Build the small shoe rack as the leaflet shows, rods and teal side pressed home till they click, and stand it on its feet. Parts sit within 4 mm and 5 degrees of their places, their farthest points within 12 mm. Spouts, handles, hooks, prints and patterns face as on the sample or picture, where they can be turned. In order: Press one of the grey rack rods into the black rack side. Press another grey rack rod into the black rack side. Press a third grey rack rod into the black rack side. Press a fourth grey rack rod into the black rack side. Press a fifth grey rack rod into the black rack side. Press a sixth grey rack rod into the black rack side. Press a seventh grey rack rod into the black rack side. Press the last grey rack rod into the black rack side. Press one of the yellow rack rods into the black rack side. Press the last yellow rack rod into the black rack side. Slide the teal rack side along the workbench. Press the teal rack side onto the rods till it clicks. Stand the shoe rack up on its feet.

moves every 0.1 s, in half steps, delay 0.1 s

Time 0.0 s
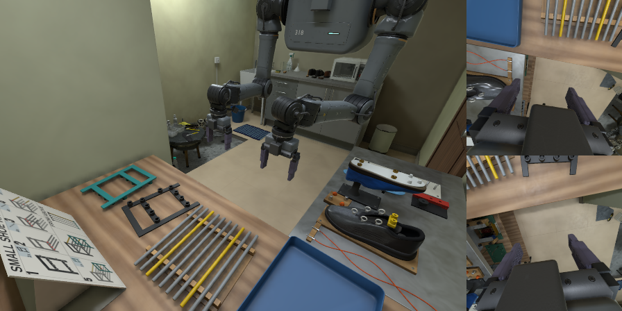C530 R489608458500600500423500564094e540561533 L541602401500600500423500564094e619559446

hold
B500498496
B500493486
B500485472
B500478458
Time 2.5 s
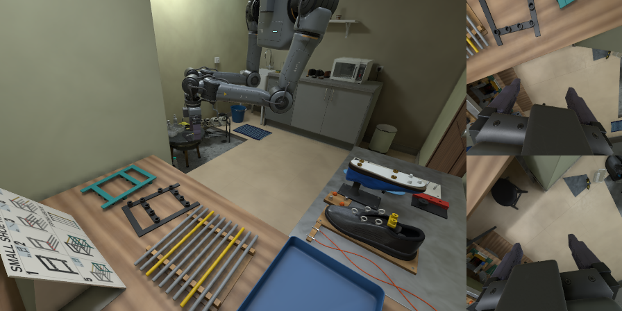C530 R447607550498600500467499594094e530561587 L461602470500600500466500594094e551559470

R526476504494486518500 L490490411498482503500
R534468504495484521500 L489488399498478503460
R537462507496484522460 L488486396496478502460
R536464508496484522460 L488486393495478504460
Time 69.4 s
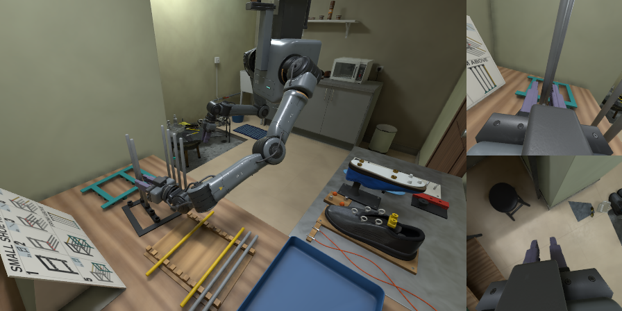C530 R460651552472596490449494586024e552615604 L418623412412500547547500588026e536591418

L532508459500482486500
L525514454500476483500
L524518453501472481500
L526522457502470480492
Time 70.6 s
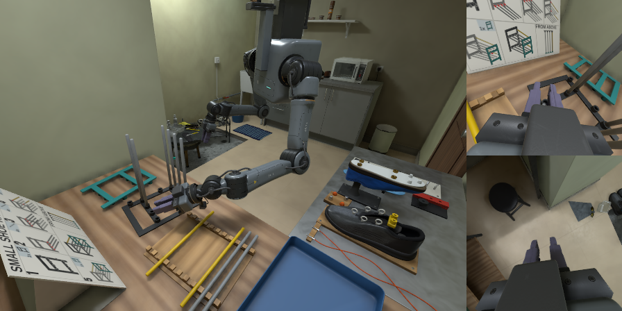C530 R461651552472596490449494586024e552615604 L438636388409541489483489598018e566610433

L538516468502472477500
L539514466505472476500
L542514466506474475500
L544514465506476475500
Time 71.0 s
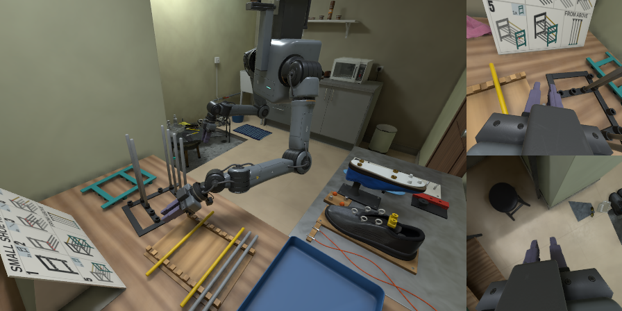C530 R461651552472596491449494586024e552615604 L447640381422557472461491592018e569611435

L548512463509476474500
L553512464511476474500
L554510462511476474500
L554508462513478475500
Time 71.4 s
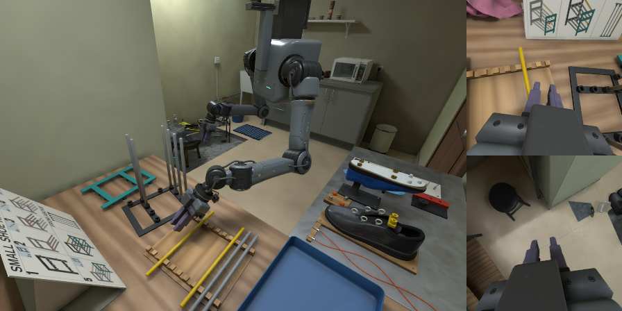C530 R461651552472596490449494586024e552615604 L457642374439571465445494583018e569611434

L558506460515480476500
L562506458516480474500
L567508457519480474500
L570510457520480475500
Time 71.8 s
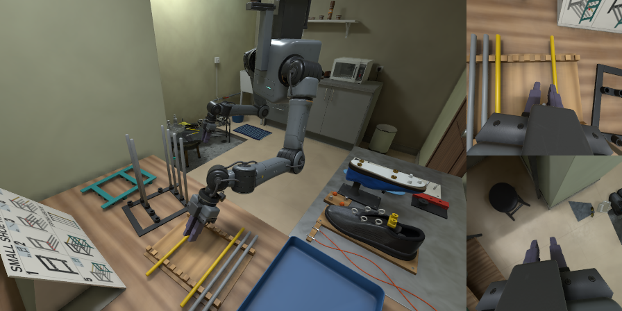C530 R461651552472596490449494586024e552615604 L472644364462586466430497571018e562610434

L577512457520482475500
L581514459522484476500
L582514465522486479500
L575512470523486482500
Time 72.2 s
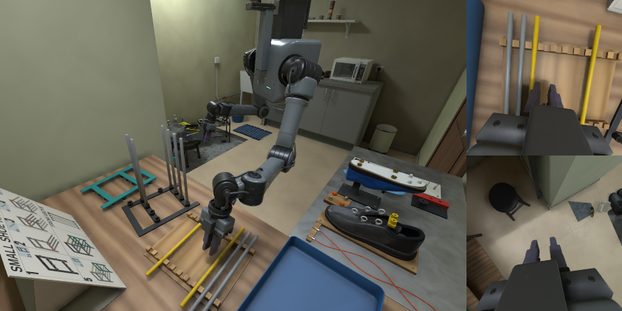C530 R461651552472596490449494586024e552615604 L490647355482596478421499561018e552608433

L556510481518490486500
L535506488511494491500
L518502496
hold
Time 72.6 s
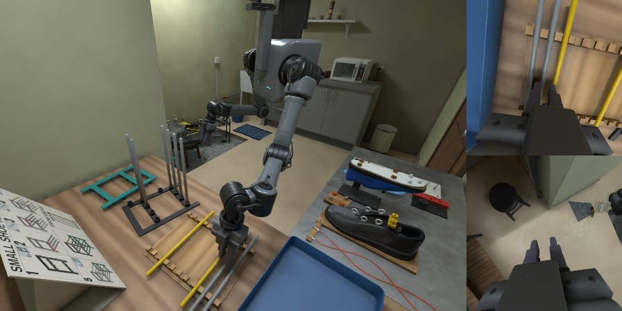C530 R461651552472596490449494586024e552615604 L501648351491599488417499556018e547605430

hold
hold
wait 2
L500500497
hold
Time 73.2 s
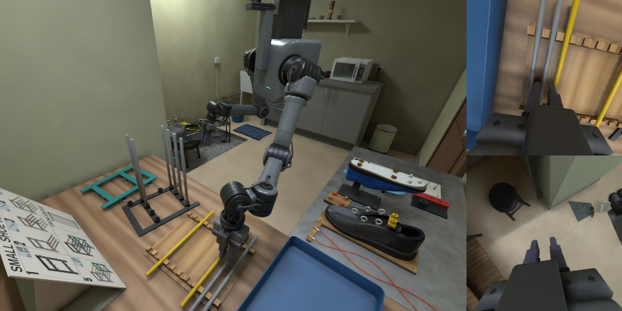C530 R461651552472596491449494586024e552615604 L501648351492599488417500556018e547605430

L501500498
hold
hold
hold
L500510500504500498500
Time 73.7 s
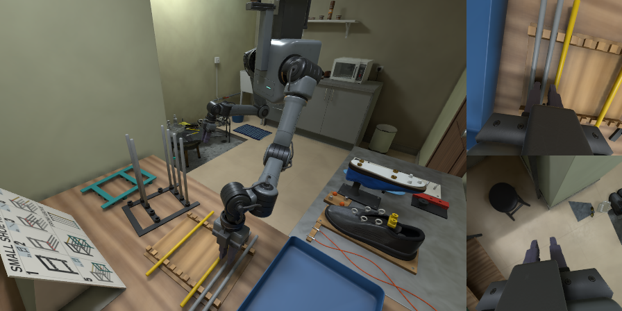C530 R461651552472596491449494586024e552615604 L501648351492599488417500556018e547604429

L502520501506500495500
L502532501510500493500
L502540504514500490500
L502534504511500491500
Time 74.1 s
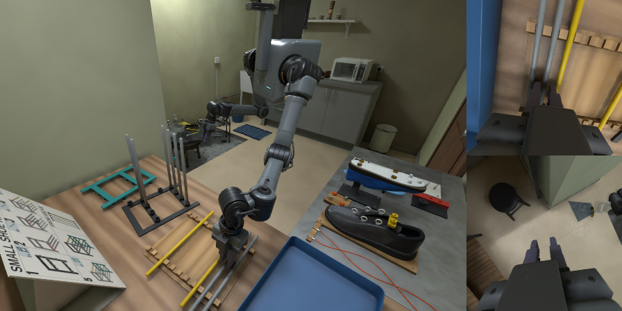C530 R461651552472596491449494586024e552615604 L501651351494599492417500556018e548603427

L502524501508500496500
L502512501504500498500
hold
hold
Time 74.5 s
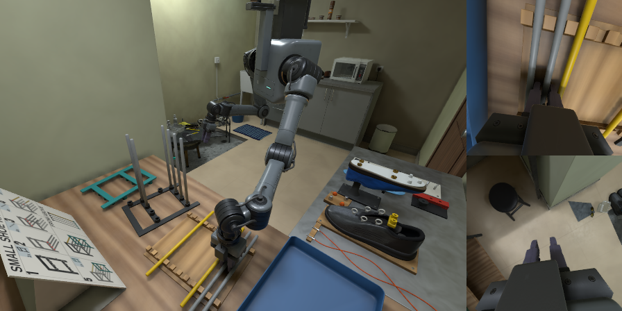C530 R461651552472596490449494586024e552615604 L502658352500600500417500556018e548601423

L500500500500500500482
hold
hold
hold
hold
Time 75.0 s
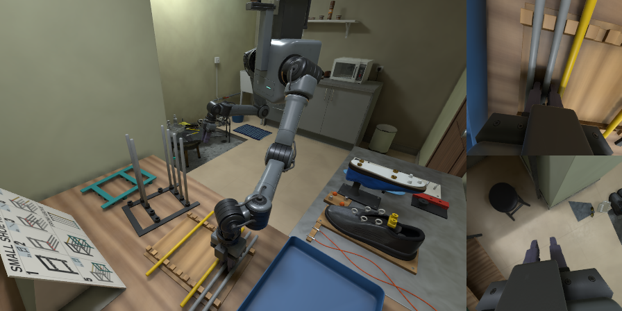C530 R461651552472596491449494586024e552615604 L502658352500600500417500556016e548601423

hold
L500498500
L498490499497500500500
L492478497494500505500
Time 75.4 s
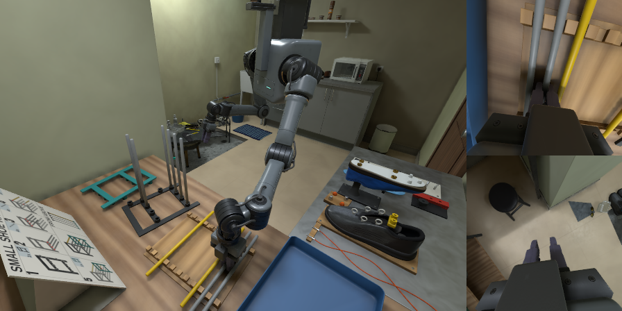C530 R461651552472596491449494586024e552615604 L502658352500600500417500556010e548601423

L474466491487502508500
L456454486479504509500
L435446481472506512500
L419446479468506517500
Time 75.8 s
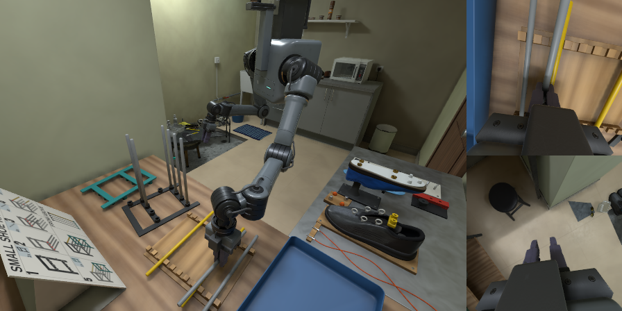C530 R461651552472596491449494586024e552615604 L495649349494599487418502557010e547602425

L416448484469508519500
L419450489469510519500
L424452492470510521500
L429452496473512525500
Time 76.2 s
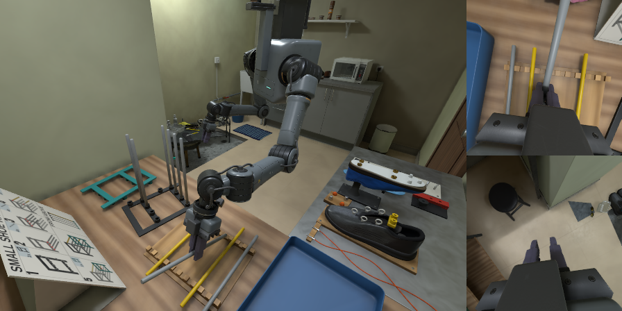C530 R461651552472596491449494586024e552615604 L476638346479591464421506561010e551601423

L433452501476514527500
L439454503476514527500
L445458505477516528500
L448462507480518528500
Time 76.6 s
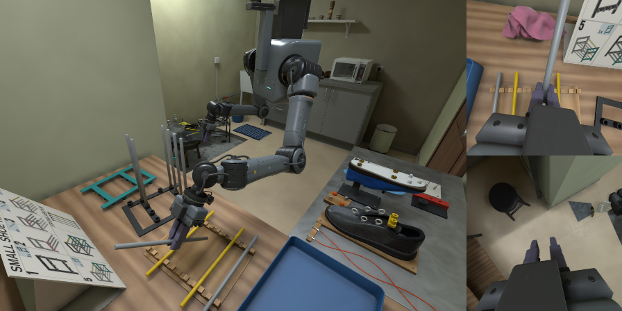C530 R461651552472596491449494586024e552615604 L462628346458577451427504568010e557601419

L451464509482518529500e526496491
L452466512485518528500e523498495
L456470513486520530500
L458474517486522530500
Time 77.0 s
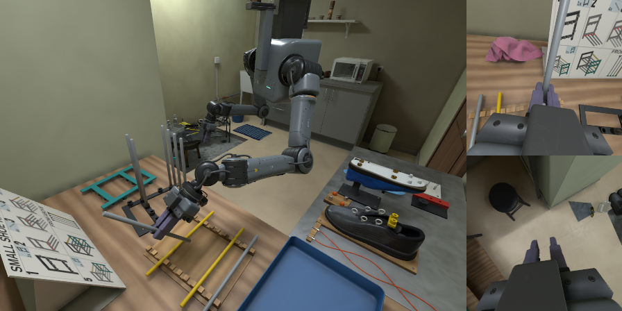C530 R461651552472596490449494586024e552615604 L452621348439561449436499577010e563600418

L460478518489522529500
L463482520490522527500
L464484523490524527500
L466488527491526526500
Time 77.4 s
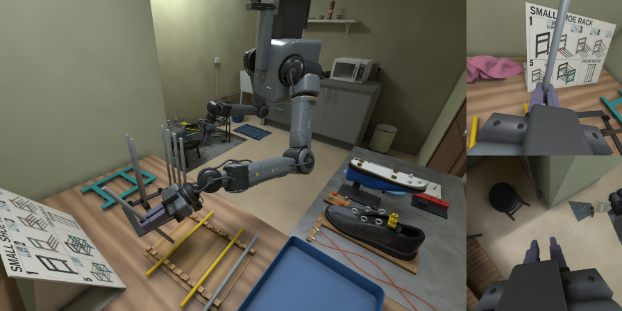C530 R461651552472596491449494586024e552615604 L442615353418539458453494588010e565602419

L468488531493528524500
L470488535494530523500
L472490539495532521500
L474492543494532518500
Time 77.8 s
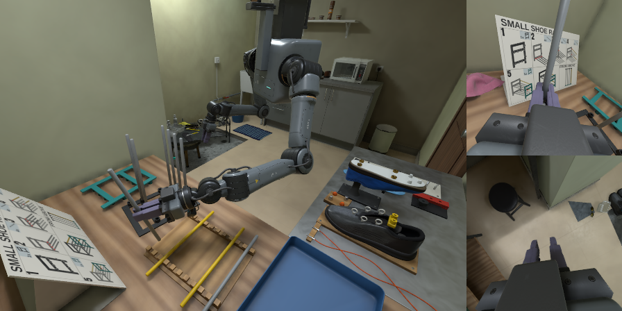C530 R461651552472596491449494586024e552615604 L435613360405521476474492596010e564601419

L476492547496532517500
L477494553497534518500
L479494561497536515500
L478496568497536510500
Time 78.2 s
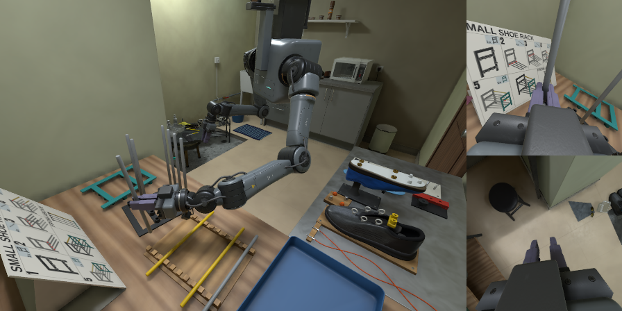C530 R461651552472596491449494586024e552615604 L429612372400507501501494600010e560599416

L481498575499536509500
L482500583499536509500
L488502589495536507500
L489506591495536504500
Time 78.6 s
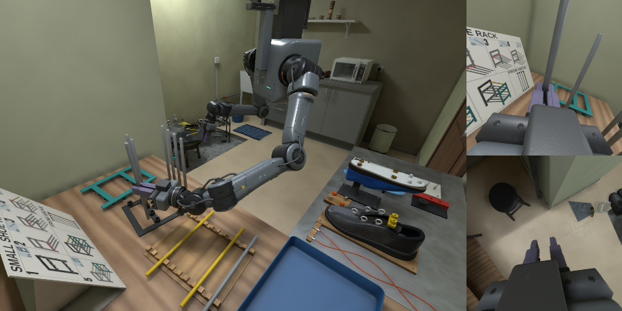C530 R461651552472596491449494586024e552615604 L425611389404500529529497596010e553594413

L491514577496530502500
L491522560497522500500
L494522535500512500500
L495516514500504500500
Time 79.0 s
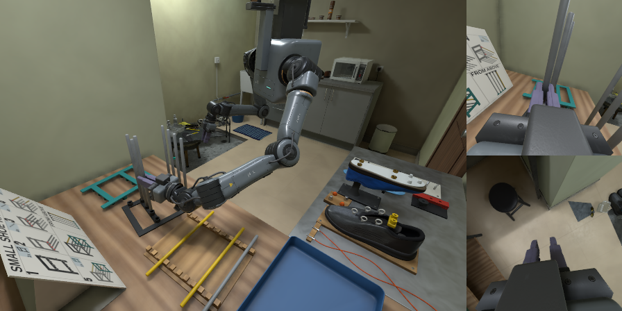C530 R461651552472596491449494586024e552615604 L423615405412500547547500588010e547590412

hold
hold
L500500500
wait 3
L500506500
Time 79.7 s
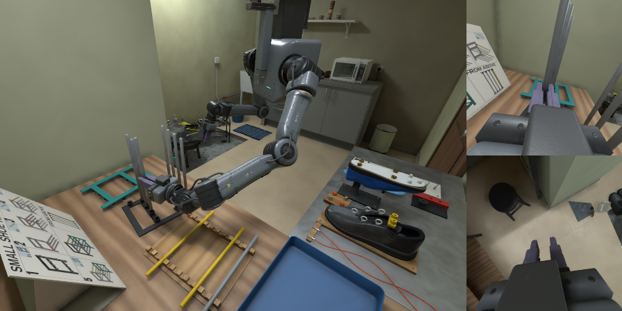C530 R461651552472596491449494586024e552615604 L423617406412500548548500588010e545590412

L500512500
L500520500
L500526500
L500530500
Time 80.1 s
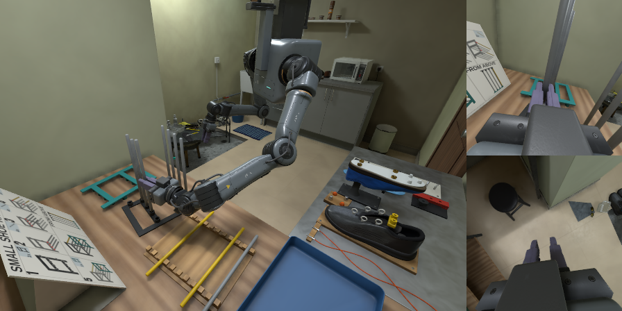C530 R461651552472596491449494586024e552615604 L423619406412500548548500588010e544590412

L503528502
L503524502
L508528503
hold
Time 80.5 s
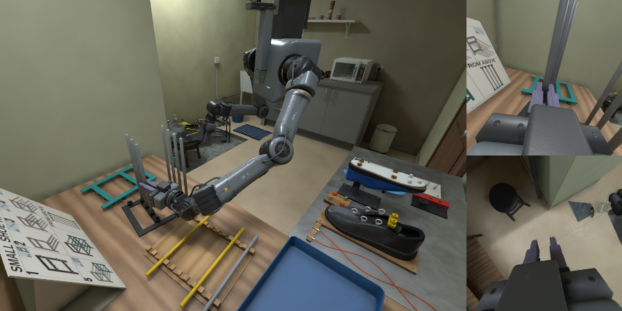C530 R460651552472596490449494586024e552615604 L423623406412498548548500588010e541589413

hold
L507520505
hold
L507518505499500494510
L503510502499500494508
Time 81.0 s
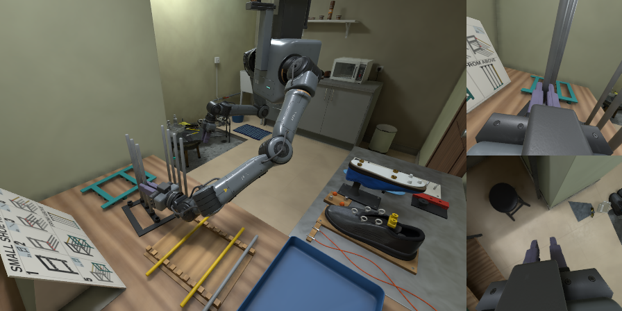C530 R460651552472596490449494586024e552615604 L423624406412498548548500588010e541589413

L500502500498500496516
L500500500500500497500
hold
hold
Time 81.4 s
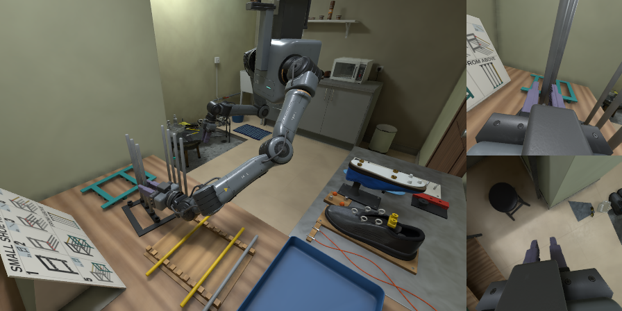C530 R461651552472596491449494586024e552615604 L423624406412500548548499588026e541589413

L501498498
L512496494
L522496486
L531498473501494496500
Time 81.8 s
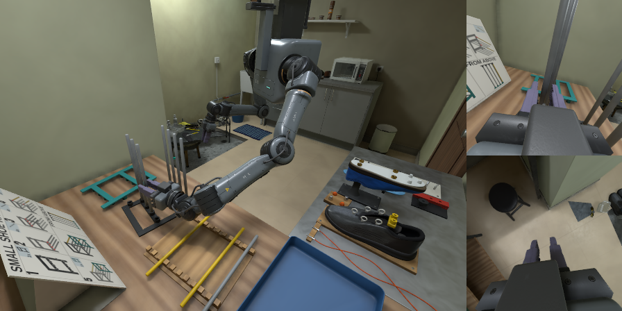C530 R460651552472596491449494586024e552615604 L423623405412500548548499588026e542589413

L537500462499486492500
L534508456499480487500
L527516455500474483500
L523520457500468483500
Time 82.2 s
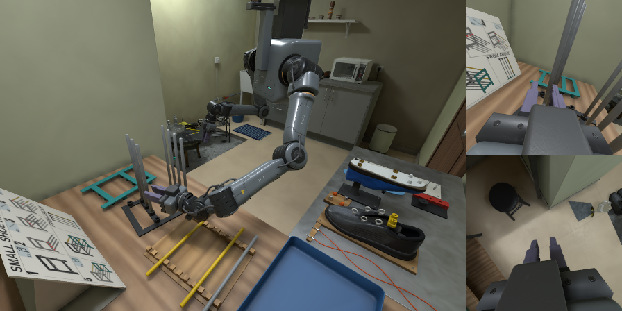C530 R461651552472596490449494586024e552615604 L432624396407507537537496593026e554593412

L524522460500466483497
L524526466501468481500
L525524469501468481500
L527522473500466483500
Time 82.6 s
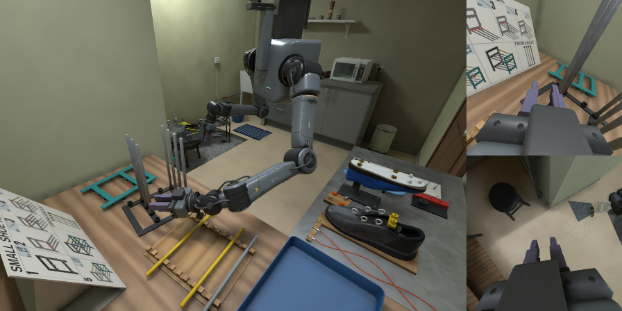C530 R461651552472596490449494586024e552615604 L437629388403521513512492599026e566600418

L528522478498468482500
L527522480500468480500
L526520477501468481500
L529520474501468481500
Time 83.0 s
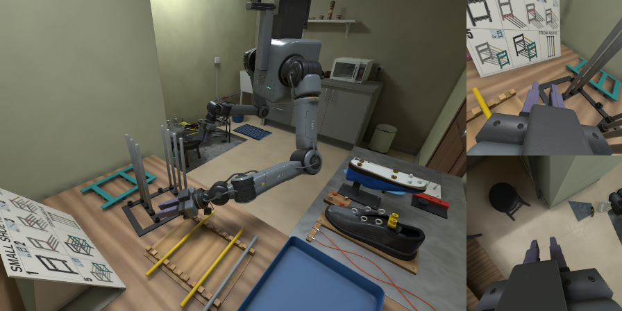C530 R461651552472596491449494586024e552615604 L443634383407535489486493599023e574605424

L530520475501468478500
L533518474502470477500
L536516474504472478500
L540516472505472476500
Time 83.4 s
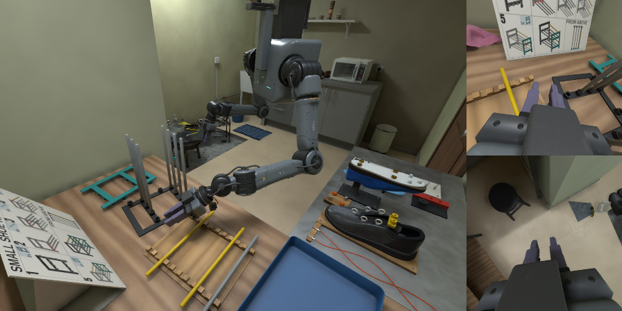C530 R461651552472596491449494586024e552615604 L451638377419550469462495592023e577608428

L545516471507474476500
L547512469510474475500
L549512469511474474500
L550508467511476474500
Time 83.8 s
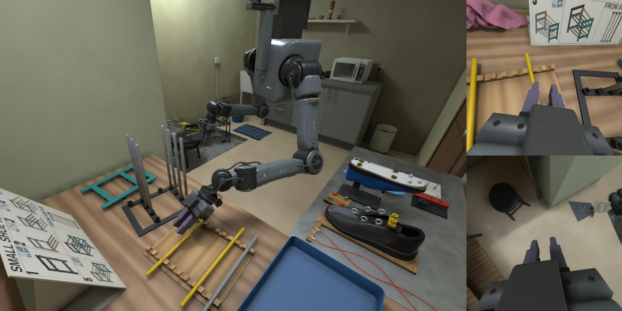C530 R461651552472596491449494586024e552615604 L461641370438566458443499582023e578608429

L554506465514478473500
L558506460517478476500
L561506460519478477500
L566508459520480475500
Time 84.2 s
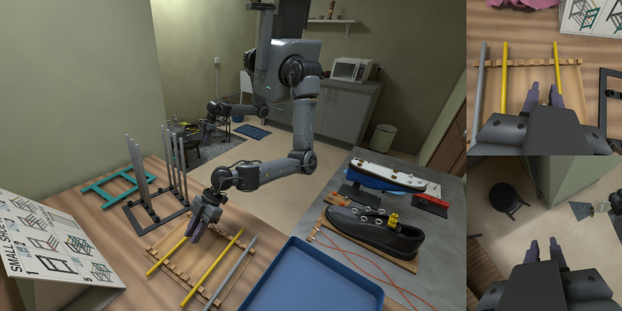C530 R461651552472596490449494586024e552615604 L474643362459581458430502571023e572608429

L572510458523484475500
L579512458526486477500
L582516461528486478500
L583516466528486481500
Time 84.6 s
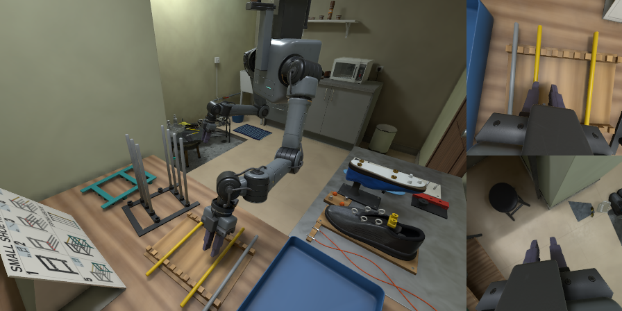C530 R461651552472596490449494586024e552615604 L491645353479593470422502562023e559608431

L578514470527488483500
L558512480521492488500
L535506488515496493500
L518504496
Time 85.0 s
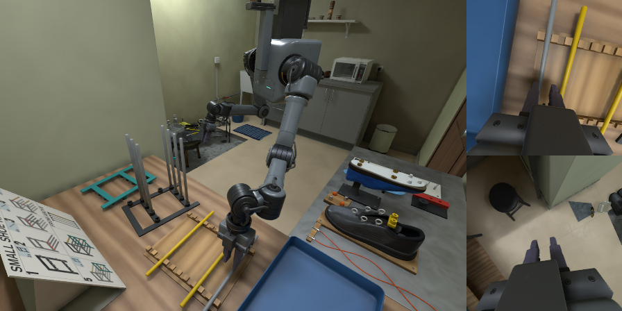C530 R461651552472596490449494586024e552615604 L506648348491599487417500556023e550604427

hold
hold
hold
L500508500504500498500
L500520500506500495500
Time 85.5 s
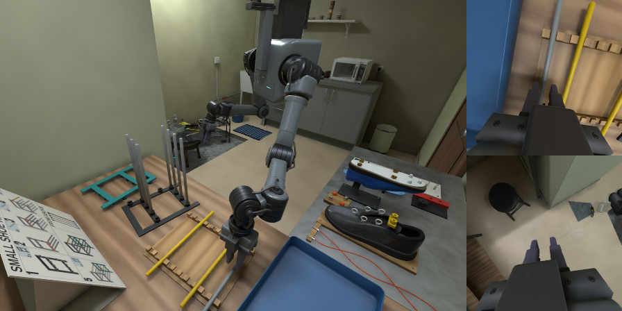C530 R461651552472596491449494586024e552615604 L507648347492599488417500556023e549603427

L502532501510500493500
L503540502514500490500
L503534502511500491500
L502524501506500495500
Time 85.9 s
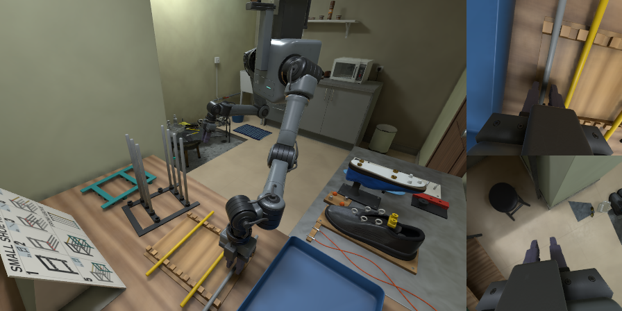C530 R461651552472596491449494586024e552615604 L507655348497600497417500556023e550600422

L500512503504500498500
hold
hold
L498500499500500500477
